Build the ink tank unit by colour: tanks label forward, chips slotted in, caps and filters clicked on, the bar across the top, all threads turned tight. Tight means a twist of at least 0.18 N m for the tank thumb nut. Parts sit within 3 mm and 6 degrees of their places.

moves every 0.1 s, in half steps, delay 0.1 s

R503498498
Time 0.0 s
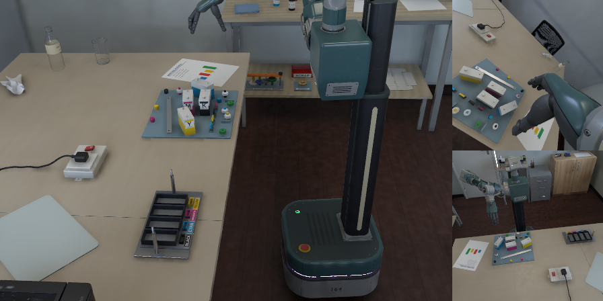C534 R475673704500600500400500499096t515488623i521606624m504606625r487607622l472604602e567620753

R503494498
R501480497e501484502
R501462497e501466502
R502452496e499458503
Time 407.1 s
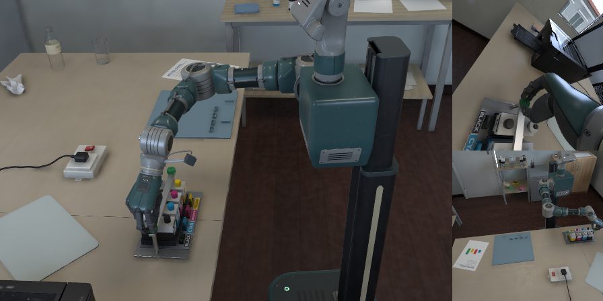C534 R441724495500600500461500408014t511531624i525557625m506563626r490543556l478542551e472673597

R497502499500540500500
R497502499500540500500
R497502499500530500500e499498494
R497502499500516500500
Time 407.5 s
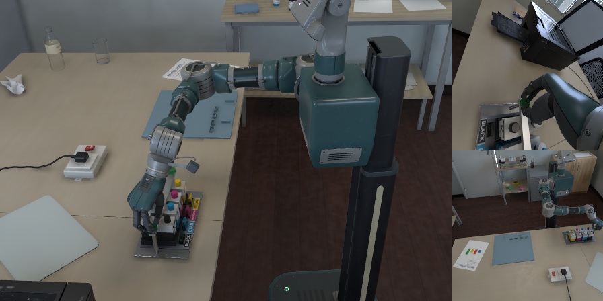C534 R441724495500600500438500421014t511531624i525557625m505563625r490543556l478542551e472672596

Rt504522492i497487495m500481492
Rt491510496m501487495
R504498502500500500500 B500500500
Rt491511496i498487495m501488495
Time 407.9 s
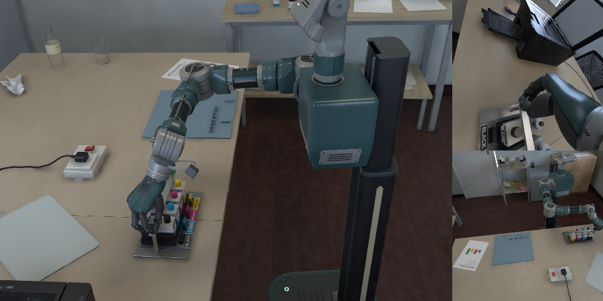C534 R440724494500600499433499425000t527546619i523554625m504558624r490543556l478542551e471672595

hold
Rt492512495i497487495m499487494
Rt492513494i496486495m500486494
Rt494510496i496488496m500488495
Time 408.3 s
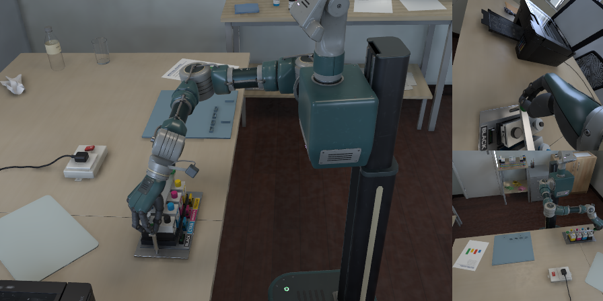C534 R440724493500600499433499425000t527546620i524553625m505557625r490543556l478542551e471672595

Rt491499500i499499498m501498497r499500503l501499503
Rt489483504i501512500m500509500r500498507l501498507
Rt488476504i502518500m500514500r500498506l500498505
Rt488475504i501515500m500514501
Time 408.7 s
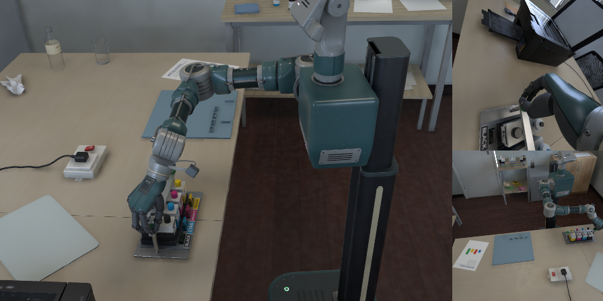C534 R441724493500600499434499425003t525543620i524560625m506562625r490542561l479540555e471672595

Rt488477503i499508500m500507500r500500502l500500502
Rt492487501r500500502
Rt499499500m500499500r500500502
R502490496500498500500t502504500r500500502l501500501
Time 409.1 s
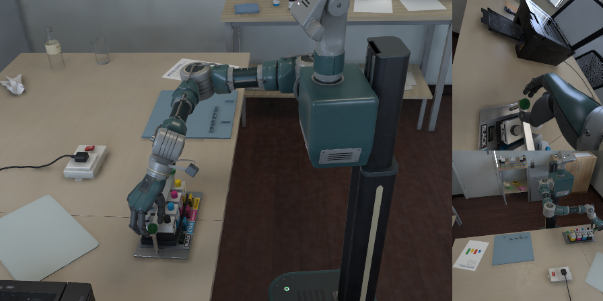C534 R440724495500600499433499426040t512517625i524571625m506572625r490541564l478540558e472672595

R501476495500494500500t503505500
R500470496500476500500t502503500r500499501
R501482497503446501500r500499501l500499501
R501494502501426502500
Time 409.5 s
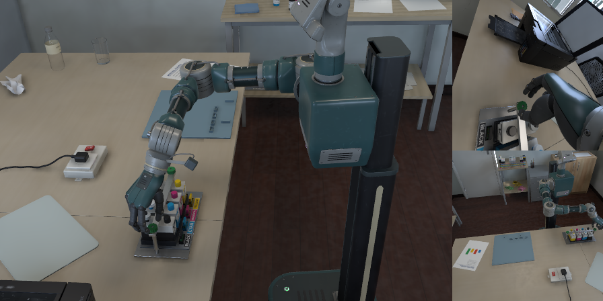C534 R440720494500600500449500414035t515522624i524571625m506571625r490540566l479539559e471670596

R501498502500418500500
R502500503500418500500
R503500501499414503500
R503500501499412503500
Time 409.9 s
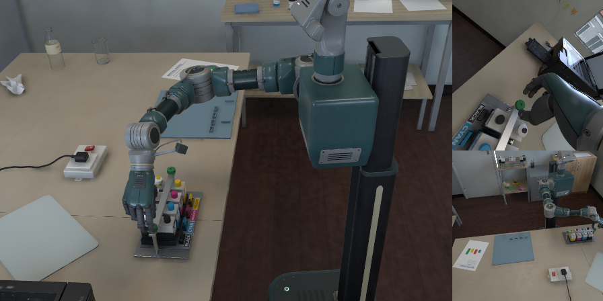C534 R440720495500600500507500400034t515522624i524571625m506571625r490540566l478539560e471675592

R503500501501412502500
R503500501501420502500
R503500501501438502500e499488438
R503498501501458502500
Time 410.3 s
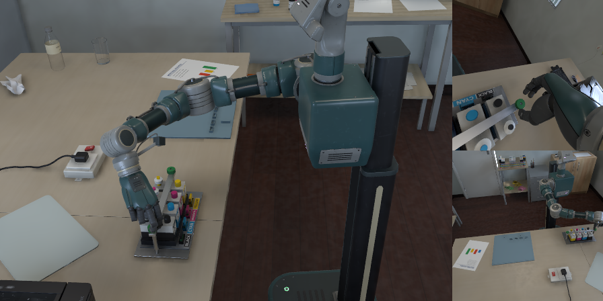C534 R441720495500600500555500417034t515522624i524572625m506571625r490540566l478539560e471677581

R501498502501478502500
hold
hold
hold
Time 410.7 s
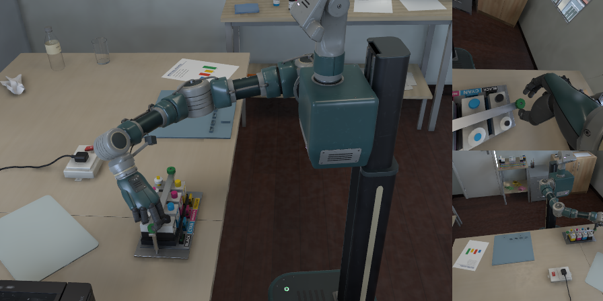C534 R441720495500600500566501425034t515522624i524572625m506571625r490540566l478539560e471675575

R504506500
R504512500
R504516500
R503518501t500503500i500497500m500497500
R503516501t500505500i500495500m500495500
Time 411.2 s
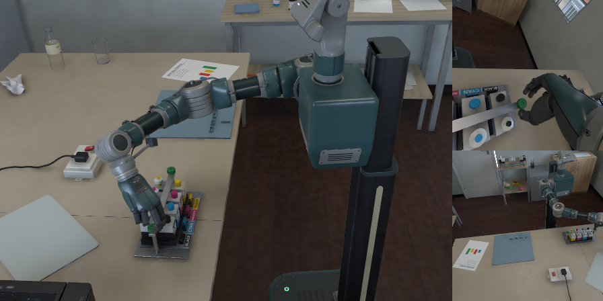C534 R441722495499600500566501425034t515522624i524572625m506571625r490540566l478539560e471677575

R502510499t500505500i500495500m500495500
R502504499t500505500i500495500m500495500
Rt500504500i500495500m500495500
Rt500502500i500495500m500495500
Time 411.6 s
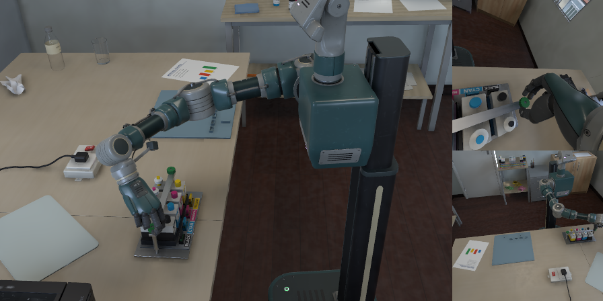C534 R441724495499600500566501425024t515527624i524566625m506566625r490540566l478539560e471678575

Rt500499500i500495500m500499500
Ri500494500
R502500499500502500500t501511497i499496498m500495498r500500499l501501499
R502500499500510500500t502521494i498493497m500490496r500500497l501500497
R502500499500518500500t502522493i498493496l501500497
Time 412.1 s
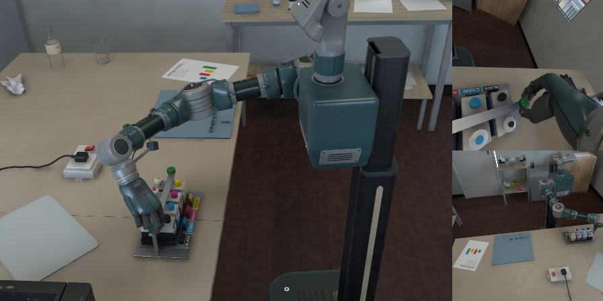C534 R441724495500600501565501424018t515528624i524561625m506562625r490540566l479539559e471678576

R502498499500530500500t502520494i499492497r500500497l501500497
R502498499500542500500t503522493i499491497m499489496r500500497l501500497
R502498499498556501500t504524492i498490497m499487495r500500497e500502553
R502498499498564501500t506526490i498489496m499485493r500500497l500500498
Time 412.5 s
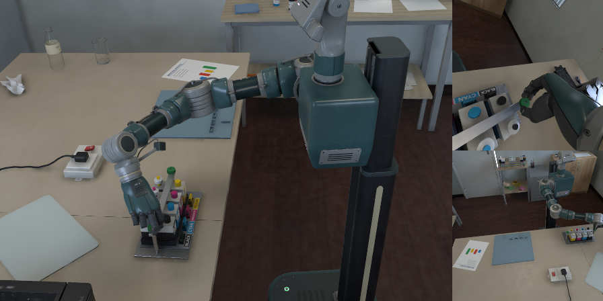C534 R441724496500600501545501411016t512530624i524560625m507563626r490540562l480539555e471679585

R502498496500568500500r500500497l500500498
R501498497499570498500t511525491l500501498e502478547
R501498497499570498500t514525491r500501498
R501500497500498500500
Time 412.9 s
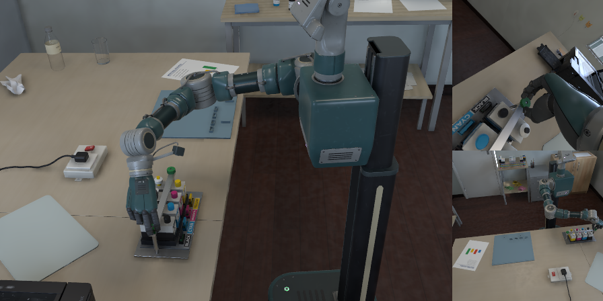C534 R441725496500600501504501400014t506532623i525558624m508564625r491540559l479539553e472677593

Rt519525491m498483493l500501499
R503500498t519525491i496489496r499501499
Rm498486493
hold
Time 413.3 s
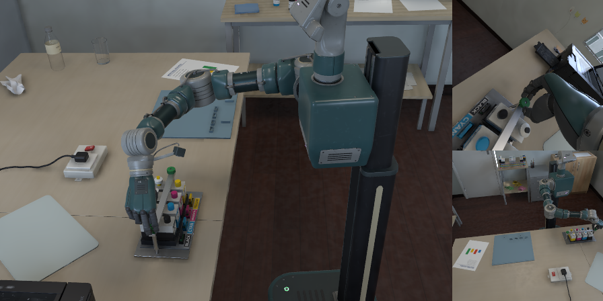C534 R441724495500600500505500400015t509531624i524560625m507562625r490541557l479541552e472677593

Rt518527490r500501499l500501499
R503500498500512500500
R503498498500526500500
R504498500502536499500t519527489r500501499
R504498500502538499500
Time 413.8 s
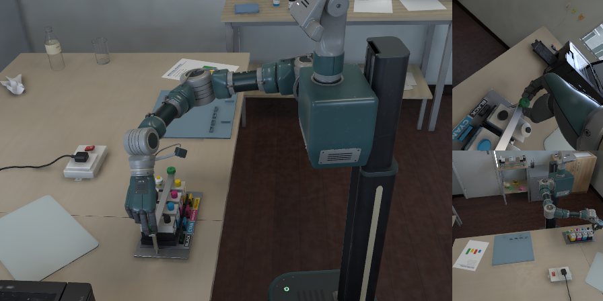C534 R440724495500600500494500400015t509531624i523560625m507562625r490542556l478542551e472675595

R506498499500540500500
R506498499500540500500
R508500498499528498500i497485495
R508500498500514500500
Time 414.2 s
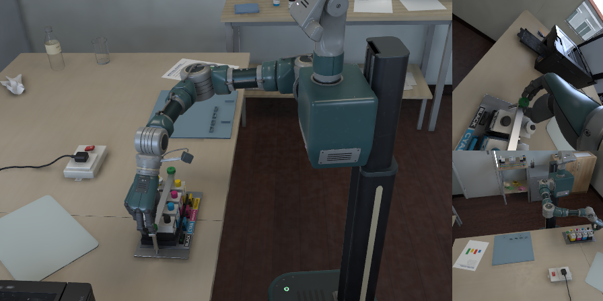C534 R440724496500600500471500404015t508532623i524561625m506562625r490543556l478542551e472673597

Rt511526490
hold
R503500498502502499500
R503500498502512499500
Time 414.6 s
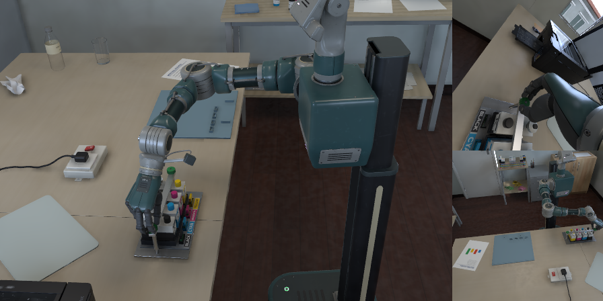C534 R441724496499600500466500406016t518531624i524561626m506563625r490543556l478542551e472673598

R503500498502524499500t509526490
R503500501500532500500t498517493i498487494m500484493
R503500505500534500500t490505498i499491496m500489495
R504498507502534499500
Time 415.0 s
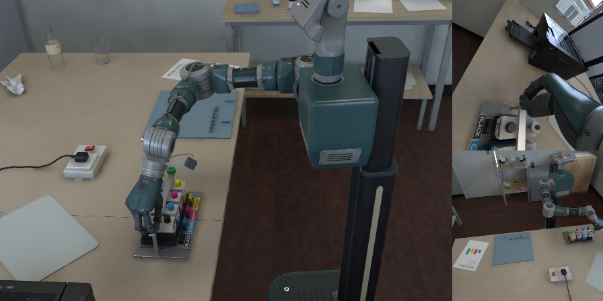C534 R441724494500600500453500412000t528550618i523556624m506560624r490543556l478542551e472672597

R504500507502534499500t491507497i499490496m499487495
R502500508502534499500
R502500508503532501500t492508497
R500500507503524501500m500485494e499496494
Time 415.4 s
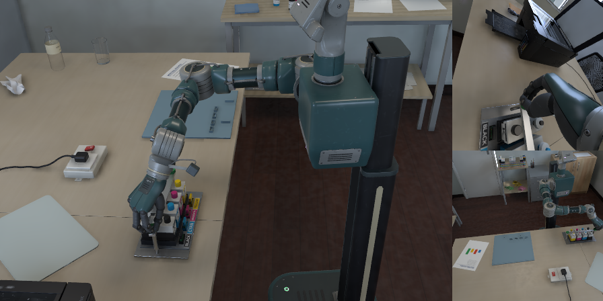C534 R441724494500600500434500425000t527549618i524556624m505562625r490543556l478542551e471672595

R500502509m500484494
Rt493508497i497489496
Ri497488496m499484493
R503498501500500500500
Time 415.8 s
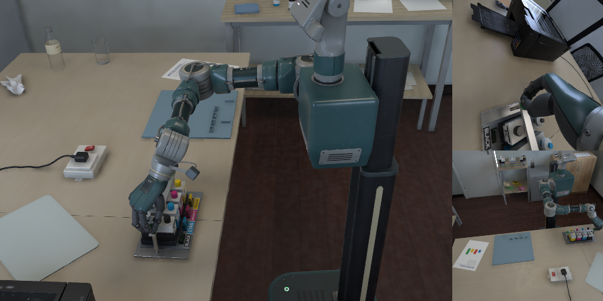C534 R441724494500600500427500432000t525550618i523557625m506562626r490543556l478542551e471671594

Rt493509496i498487495m499483492
R503500505i498487495
hold
Rm499485493
Rt494506498i499489496m499487494r500500501l500500501
Rt492493502i500499498m500497497r500499502
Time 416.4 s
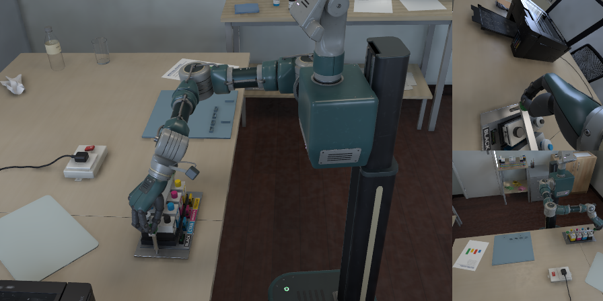C534 R441723494500600499427499432000t524550619i522557625m505560626r490543556l478542551e471671594

Rt491477505i501511500m501508499r500498506l501498505
Rt491471505i501515501m501511500r500498509l501497508
Rt490470505i501512501m501511500
Rt492473503m500506500
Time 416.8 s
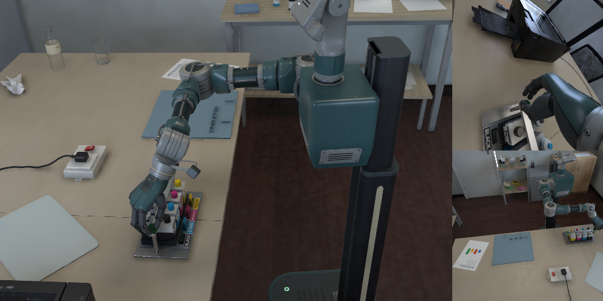C534 R441723494500600500427499432027t517528623i524571626m506570625r490540565l479539558e471671594

Rt497488501m500501500
Rt500500501
R502492496t502506501i500499500
R504478495502496499500
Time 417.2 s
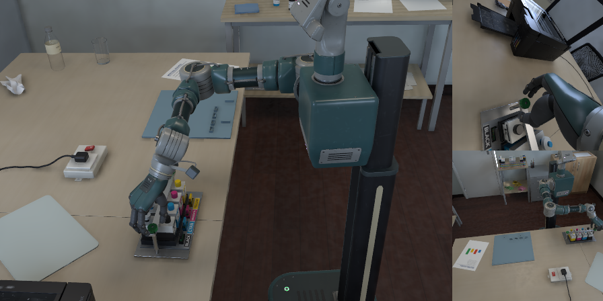C534 R441724495500600500427500432039t514518624i524572626m506571625r490540566l479539559e471671594

R505474497502478499500
R503482501500450500500
R501494502500430500500
R500500500498422501500
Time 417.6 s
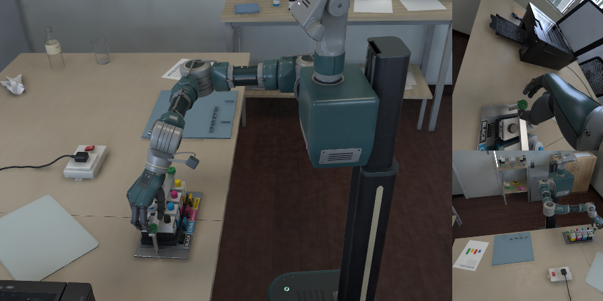C534 R441720495501600501445501416034t515522625i524571626m506571625r490540566l479539559e471669596

R500500500499420503500
R501500502499418503500
R503498501501418502500
R502500499501418502500
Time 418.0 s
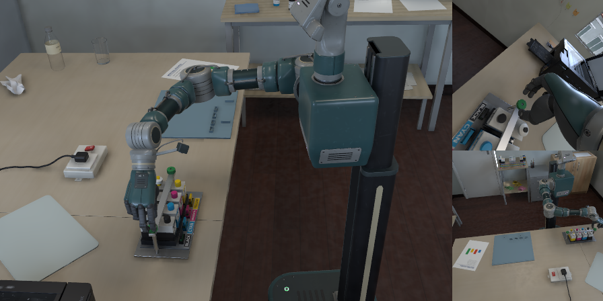C534 R441720495500600501500501400034t515522625i524571626m506571625r490540566l479539559e472674595

R502500499501420502500
R503500501500426500500e497498435
R501498502498438501500
R500498500499454503500
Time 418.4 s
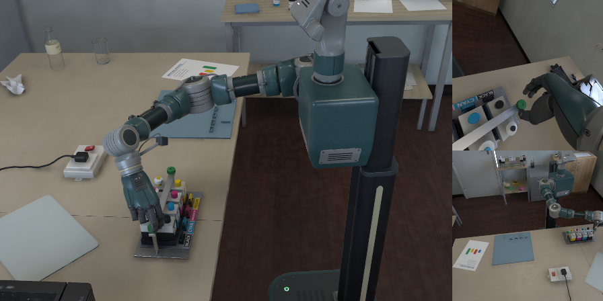C534 R441720495500600500553500415034t515522625i524571626m506571625r490540566l479539559e471676583

R502500499501472502500
hold
hold
hold
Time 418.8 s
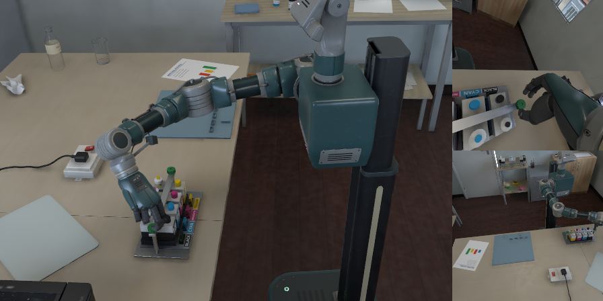C534 R441720495499600500567501425034t515522625i524571626m506571625r490540566l479539559e471676576

R500506500
R500512500
R500518500
R502518499t500504500i500496500m500497500
R502514499t500506500i500494500m500495500
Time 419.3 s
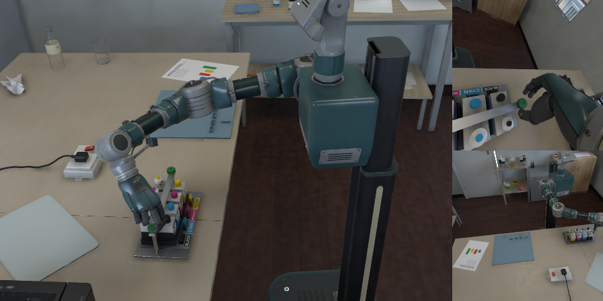C534 R441722496499600500566501425034t515522625i524571626m506571625r490540566l479539559e471677576

R503508501t500506500i500494500m500495500
R503504501t500506500i500494500m500495500
Rt500505500i500494500m500495500
Rt500501500i500494500m500495500
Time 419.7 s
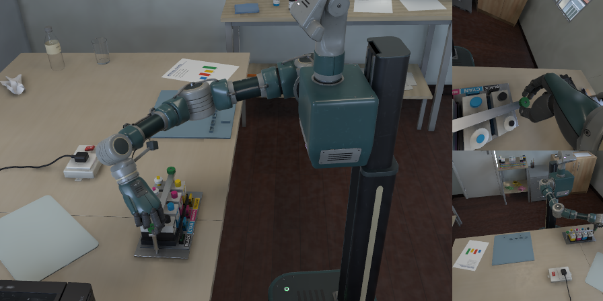C534 R441724496499600500566501425020t515529625i524563626m506565626r490540566l479539559e471678576

Rt500506498i499496499m500497499
Rt501517495i498493497m500494497r500500498l500501498
Rt502527490i498489495m499490495r500500497l501500497
R502500499500508500500t503529489i498487495m499488494l501500497
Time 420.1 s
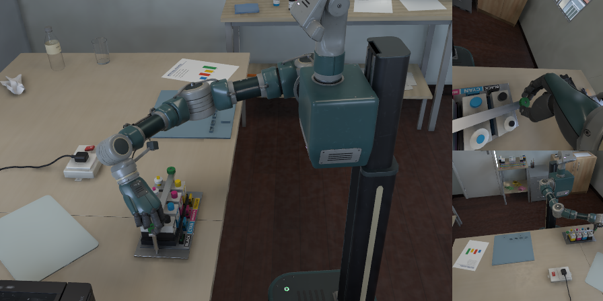C534 R441724496499600500566501425017t515531624i524561625m506563625r490540564l479539557e471678576

R502500496500518500500i498486495m499487494r500500497l501500498
R502498496500532500500r500500497l500500498
R501498497500544500500l500500498
R501498497500556500500r500500497l500500498e501498555
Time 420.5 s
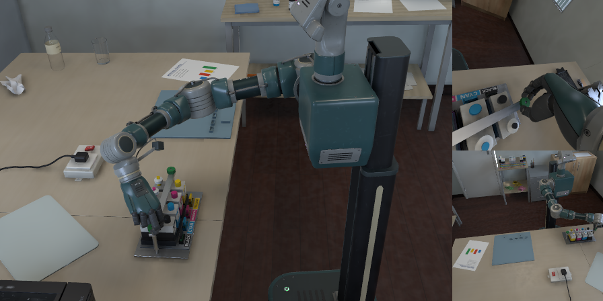C534 R441724496500600501553501415016t513531624i524560625m506564625r490540561l479539555e471679580

R501498497498560501500
R501498497498550501500t508527490i497488496m500486494r500501497l500501498
R500498496497534499500
R500498496500526500500t513526490
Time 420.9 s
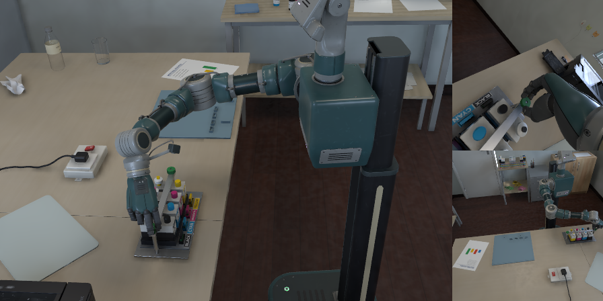C534 R441724496500600501519501402014t508532624i525558625m506564625r490541558l479540553e472678590

R498498497500526500500t515527490i497490496r499501499l500501499
R498498497500526500500e501490513
R502500499500492500500t517527489r500501499l500501499
hold
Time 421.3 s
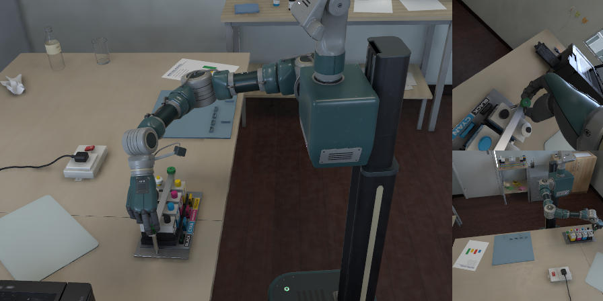C534 R441724496500600501505501400014t507532623i525557625m507565625r490542557l478541551e472677593

Rt519527489m499484493r500502499
R502500496501502502500
hold
R502498496500508500500t518528489i496489496
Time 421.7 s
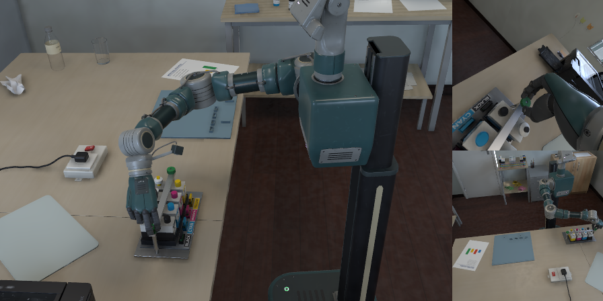C534 R441724496500600501513501401014t509532624i525558625m507565625r490543556l478541551e472678592

R499498494500522500500
R498496492500534500500t519528488
R496496493500538500500
R496496493500536500500
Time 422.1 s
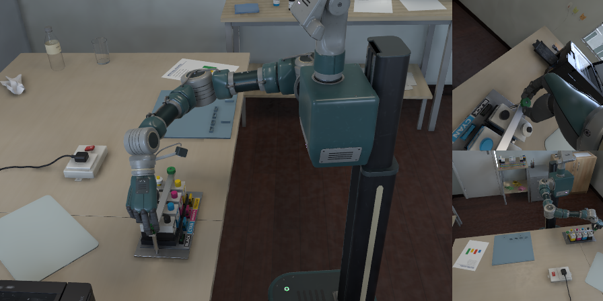C534 R442724495501600501494501400006t523538622i523555624m507563625r490543556l478541551e472677594

R492496498501528502500t495520492m499486495
R498498504501520502500t491510496i499491496
R501500506500514500500i500490496
R500500507500514500500t493510496i499489496m499492497
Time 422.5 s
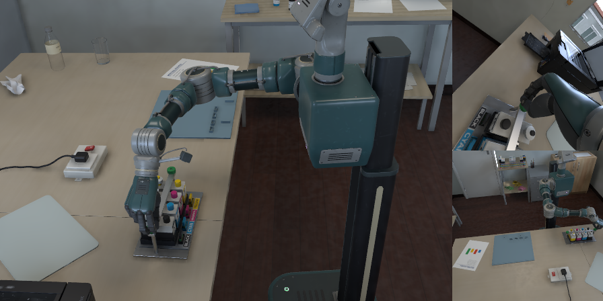C534 R441724494500600500479500402000t525549619i522556624m506557623r490543556l478541551e472675595

R500500507501514502500
R501500506501512502500t493508497i498489496
R499502505
R499502505t493504499i500491497m500493497r500499501l500500501
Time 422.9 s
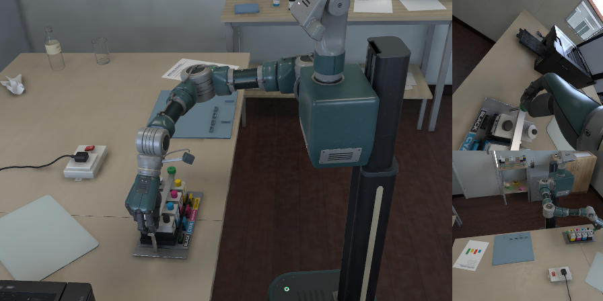C534 R441724494500600500472500404000t524549619i522557625m506558624r490543556l478541551e472674596

Rt492499501i500494498m500496499r500499502
Rt492493503i500496499m500499500r500499503l501499502
R502500499500500500500r500499503l501499503
Rm500498499r500499503l501499503
R501500502r500499503
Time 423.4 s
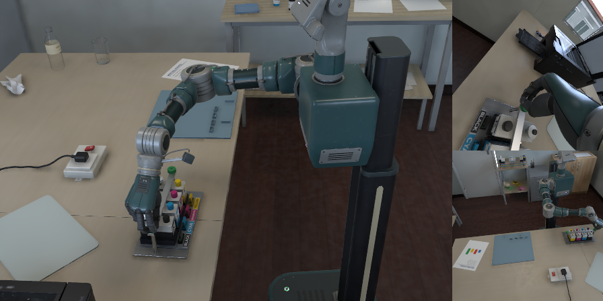C534 R441723494500600500472500404000t523545621i523556625m506558624r490542559l479540554e472674596

Rt493497501l500500502
hold
R502500499500500500500
hold
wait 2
